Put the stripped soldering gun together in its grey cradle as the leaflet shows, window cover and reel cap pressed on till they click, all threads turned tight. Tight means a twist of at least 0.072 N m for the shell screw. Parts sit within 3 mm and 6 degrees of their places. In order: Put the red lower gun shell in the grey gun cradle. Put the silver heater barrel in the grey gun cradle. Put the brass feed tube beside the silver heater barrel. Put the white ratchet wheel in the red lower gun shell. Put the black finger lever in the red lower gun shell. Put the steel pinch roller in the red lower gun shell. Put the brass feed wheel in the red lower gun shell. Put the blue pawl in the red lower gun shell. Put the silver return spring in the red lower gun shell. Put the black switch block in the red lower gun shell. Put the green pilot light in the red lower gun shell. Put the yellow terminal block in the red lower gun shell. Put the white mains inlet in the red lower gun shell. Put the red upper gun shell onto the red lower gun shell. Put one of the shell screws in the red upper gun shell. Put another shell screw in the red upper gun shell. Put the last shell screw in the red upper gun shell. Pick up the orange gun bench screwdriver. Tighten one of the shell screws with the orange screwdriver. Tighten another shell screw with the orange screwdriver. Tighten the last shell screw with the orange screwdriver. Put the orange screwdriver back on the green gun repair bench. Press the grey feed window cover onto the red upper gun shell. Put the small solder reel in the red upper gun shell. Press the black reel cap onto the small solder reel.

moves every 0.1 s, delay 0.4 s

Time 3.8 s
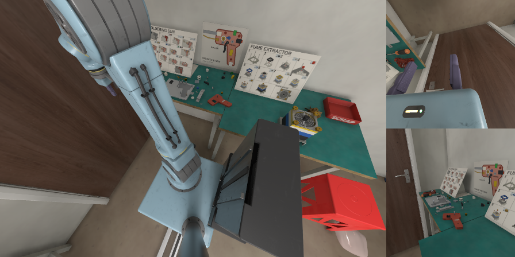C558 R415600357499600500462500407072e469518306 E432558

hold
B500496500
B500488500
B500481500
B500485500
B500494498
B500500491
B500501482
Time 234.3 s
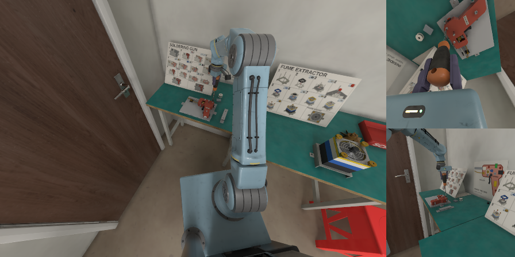C555 R532620416501600502449502414033e540544339 E491555

R506500502500448500500
R506500504500448500500
R506501505500448500500
R505501505499451500500
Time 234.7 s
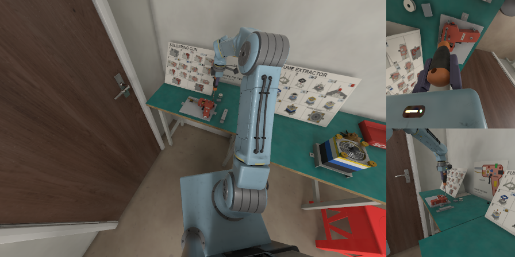C555 R535621416500600502525502403033e547544339 E491555

R503503504499466500500
R501503502500483500500
R500503499500503501500
R499503497500520501500
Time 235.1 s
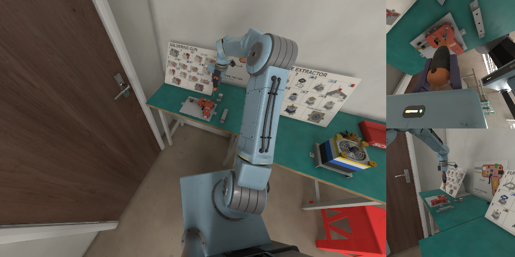C555 R538621418499600501585501447033e554547341 E491555

R496502496500536500500
R494502495500547500500
R493502496500552500500
R493502497500553500500
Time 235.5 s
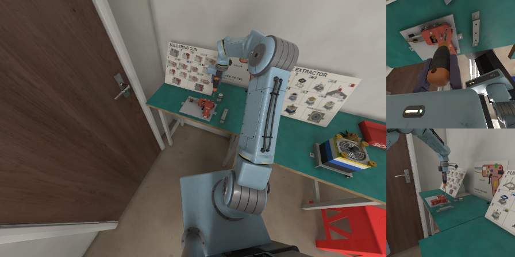C555 R538622418499600502586502448033e554547341 E491555

R492502499500553500500
R492502500500554500500
R492502501500554500500
R492502503500554500500
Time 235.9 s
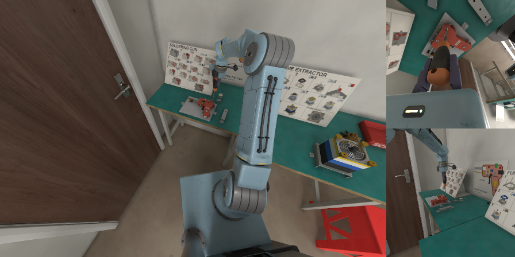C555 R536622416500600502529502404033e548544340 E491555

R493502504500556500500
R494502506500557500500
R495502507500558500500
R497502508500558500500
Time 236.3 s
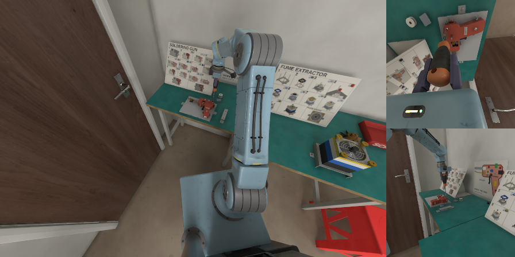C555 R533622416501600502452502413033e540544340 E491555

R499502508500557500500
R500502508500556500500
R502502508500557499500
R503502507500557499500
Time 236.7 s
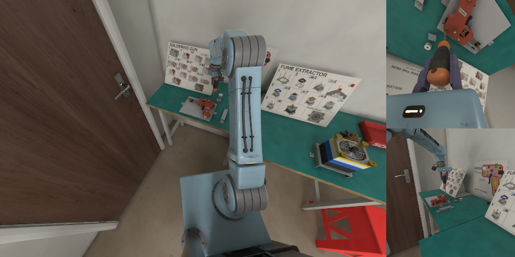C555 R531622419501600501402501479033e532547342 E491555

R505502506500558500500
R507502505500557500500
R507502504499557500500
R507502502499557499500
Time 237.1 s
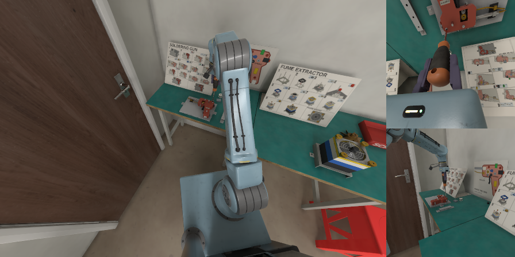C555 R531622422501600500420501560033e526551344 E491555

R505502500500542499500
R503502500500520500500
R501502500
hold
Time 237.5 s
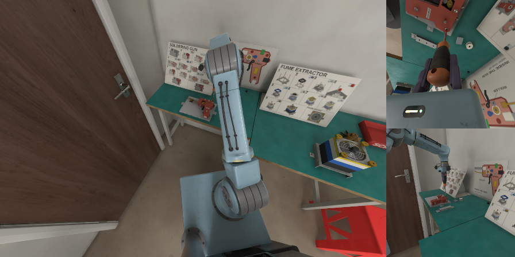C555 R534622424500600500491500600033e521554346 E491555

hold
R501502500500506500500
R502502500499516500500
R503502499499521500500
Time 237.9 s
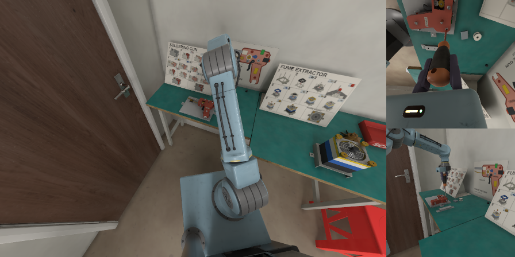C555 R535622424499600500509500600033e521555346 E491555

R503502498500523500500
R503502498500524499500
R502502499499524499500
R502502499499519500500
